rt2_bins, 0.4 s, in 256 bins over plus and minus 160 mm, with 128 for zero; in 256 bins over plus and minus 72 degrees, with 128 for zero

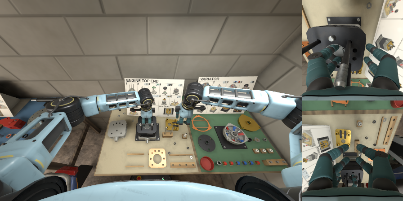R 403 -173 1005, 0 0 -100, -100 -1 0, 17, tips 18 -16 131, 19 17 131, -19 16 131, -19 -16 131. L 440 25 934, -1 0 -100, 100 0 -1, 60, tips 19 38 131, 19 -39 131, -19 -38 131, -19 37 131. Base. Head 0 52. Camera 129 -1 1526, 62 0 -79, 0 -100 0

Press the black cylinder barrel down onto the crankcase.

0 128 128 128 128 128 128 216 128 128 128 128 128 128 128 128 128 128 128 128 128 128 128 128 128 128 118 128 128 128 128 128 128 128 128 128 128 128 128 128 128 128 128 128
